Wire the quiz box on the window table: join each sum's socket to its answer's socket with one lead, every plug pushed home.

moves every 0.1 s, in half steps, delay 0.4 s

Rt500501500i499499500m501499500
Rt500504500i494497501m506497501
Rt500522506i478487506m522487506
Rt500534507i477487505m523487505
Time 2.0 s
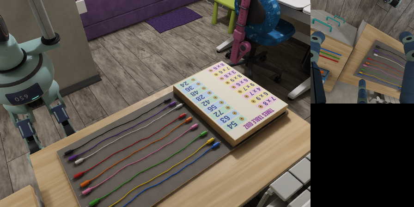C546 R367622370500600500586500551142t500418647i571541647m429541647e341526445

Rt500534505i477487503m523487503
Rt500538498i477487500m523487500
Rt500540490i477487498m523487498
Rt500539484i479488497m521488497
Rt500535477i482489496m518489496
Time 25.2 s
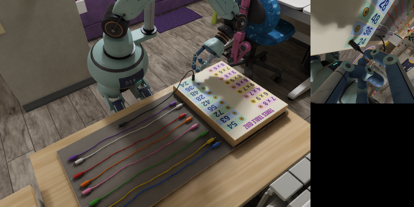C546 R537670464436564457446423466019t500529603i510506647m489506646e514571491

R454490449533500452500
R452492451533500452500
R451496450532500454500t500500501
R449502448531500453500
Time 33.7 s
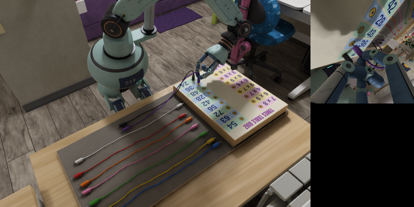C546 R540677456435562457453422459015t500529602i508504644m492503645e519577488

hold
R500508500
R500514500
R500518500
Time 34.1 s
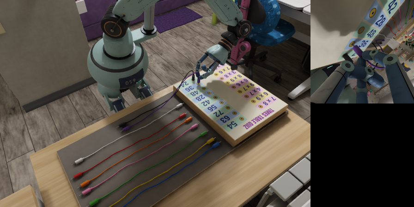C546 R540677456435562457453422459015t500529602i508504644m492503645e519577488

R502520501
R503520503
R503518503
R503512500t500500501
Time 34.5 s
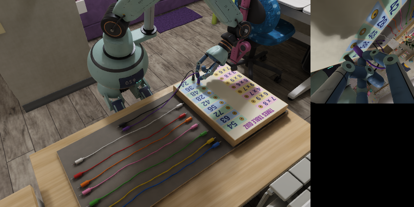C546 R540679456434562457453422459017t500529602i508507645m492506646e520578487

R502508501i488493493
R497498497m512492493
R494486495i488491492
R495488496i488494493m512494494
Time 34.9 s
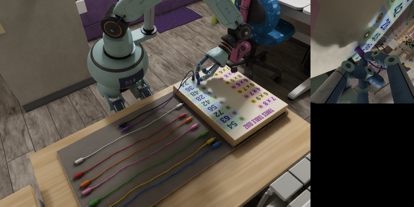C546 R540680457434562457453422460019t500529602i508509645m491508646e521580488

R498494499
hold
hold
hold
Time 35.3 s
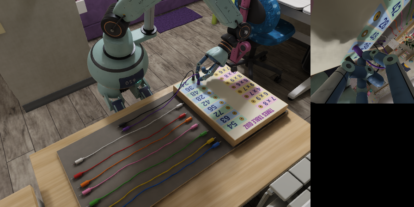C546 R540679456435562457453422459013t500529603i507503644m493501644e520578487

hold
Ri506503502m494503502
Ri510506502m490506502
Ri513507502m487507502
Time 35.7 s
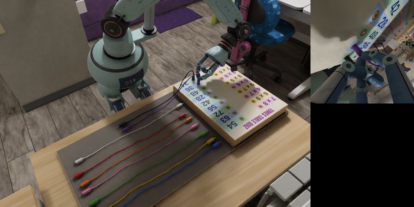C546 R540678456435562457453422459012t500529603i506503643m494501644e519578487

Ri507505502m493505502
Ri498500502m502501501
Rt500500499i494497501m506499500
Rt500499498i494497500
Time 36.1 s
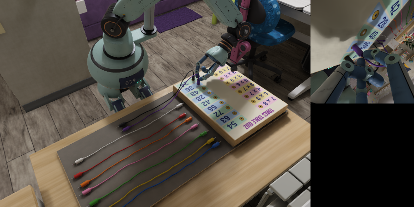C546 R540678456435562457453422459024t500529603i515507645m486505646e519578487

Rm504499500
Ri498499500
Rt500500501
hold
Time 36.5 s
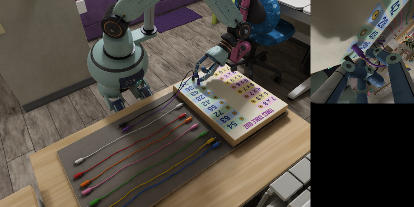C546 R540678456435562457453422459022t500528602i512507647m488506647e519578487

hold
R511482506
R518460512
R509442502506500492500
R491434485514500480500t500500499
R471448469521502465500
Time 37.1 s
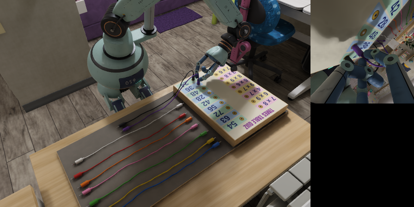C546 R540678456435562457453422459019t500528602i511506647m490506647e519578488

R459470459527502457500
R454482452531502453500
R454488452529504452500t500500501
R454494452531504453500
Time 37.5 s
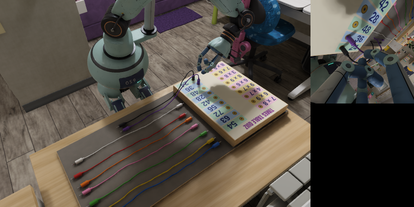C546 R540666455442572461445430454019t500528601i511506647m490506647e506565487

R452496451531502453500
R452500451531502453500
R453506454531504453500
R453516454531504453500
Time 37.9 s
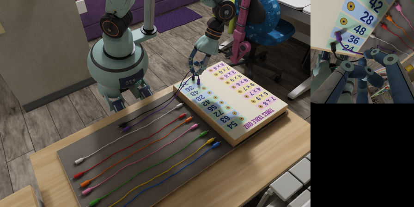C546 R531663446471594481425465444019t500528602i511506647m490506647e482552484

R456524456529502454500t500500499
R459534459532502454500
R465542464532502454500
R470550468531502453500
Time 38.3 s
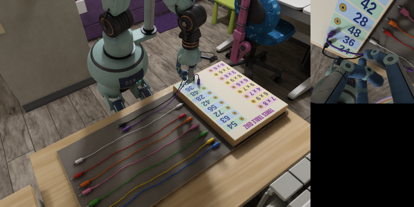C546 R522664436506600505418508443019t500528602i511506647m490506647e470549483

R474554471529502454500t500500501
R479560478526502462500
R484564485518502471500
R489552491510502485500
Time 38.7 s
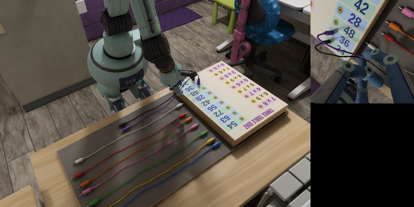C546 R514672429540588527427548451019t500528601i511506647m490506647e470557465

R493536497
R497520497
Rt500500499
hold
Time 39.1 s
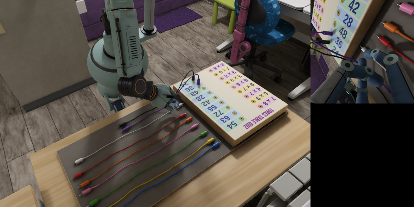C546 R510684424560569540442573463019t500528602i511506647m490506647e468570447

hold
R506512521499496502500
R513522539
R509522530498498499500t500500501
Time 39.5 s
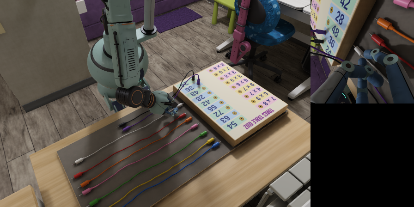C546 R510688424561568540443573463019t500528601i511506647m490506647e468572445

R502516510
R500514500
R501514498i499500500
hold
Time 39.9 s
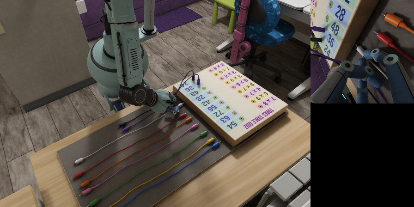C546 R511691429560569541443573461019t500528601i511506647m490506647e470573445

R502506501t500500499i500503501m501504500
Ri500506501m501507500
Ri500508502m501509501
Ri489500495m511501496
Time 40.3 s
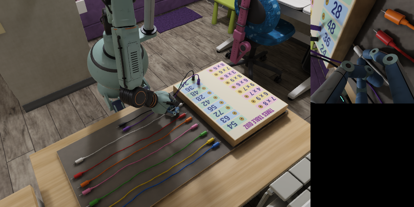C546 R511693429561568541444573461017t500528602i510503646m489503646e470574444

Ri483494489m517495489
Rt500500501i484494490m516495490
Ri487496491m514497491
Ri487498493m513499493
